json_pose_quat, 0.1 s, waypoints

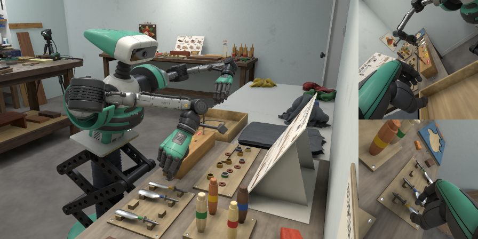R 499 -302 65, -27 1 -96, 3 -100 -2, 9, tips 15 30 125, 15 64 126, 6 44 74, -10 40 66, -21 39 60. L 427 291 149, 3 -34 -94, -8 94 -34, 34, tips 15 -22 125, 21 -71 125, 4 -71 126, -12 -72 122, -27 -74 109. Base. Camera 901 -1038 524, -43 84 -32, 89 45 0
{"right": {"position": [0.499, -0.302, 0.065], "rotation": [0.006, -0.991, -0.015, 0.135], "gripper": 0.009, "thumb": [0.015, 0.030, 0.125], "index": [0.015, 0.064, 0.126], "middle": [0.006, 0.044, 0.074], "ring": [-0.010, 0.040, 0.066], "little": [-0.021, 0.039, 0.060]}, "left": {"position": [0.427, 0.291, 0.149], "rotation": [0.006, -0.043, 0.984, -0.174], "gripper": 0.034, "thumb": [0.015, -0.022, 0.125], "index": [0.021, -0.071, 0.125], "middle": [0.004, -0.071, 0.126], "ring": [-0.012, -0.072, 0.122], "little": [-0.027, -0.074, 0.109]}, "base": [0.000, 0.000, 0.000]}

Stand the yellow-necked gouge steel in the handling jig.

{"right": {"position": [0.499, -0.312, 0.060], "rotation": [-0.002, -0.990, -0.002, 0.138], "thumb": [0.015, 0.030, 0.124], "middle": [0.006, 0.044, 0.073]}, "left": {"position": [0.427, 0.291, 0.150], "rotation": [0.007, -0.045, 0.984, -0.173], "index": [0.021, -0.072, 0.125], "little": [-0.027, -0.075, 0.109]}, "base": [0.000, 0.000, 0.001]}
